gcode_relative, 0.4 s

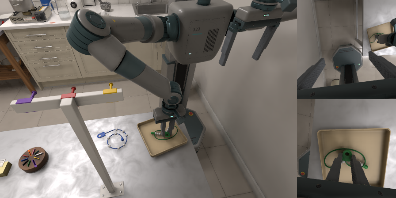R 443 -297 27, 0 0 -100, -2 -100 0, 24. L 439 -47 390, 0 0 -100, 0 -100 0, 128. Camera 852 -492 695, -69 18 -70, 26 97 -1

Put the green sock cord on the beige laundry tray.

T1 G91 G1 X-0.2 Y-0.5 Z2.2 A0.0 B0.0 C0.0 S36.3
T2 G91 G1 X0.3 Y-0.1 Z-0.1
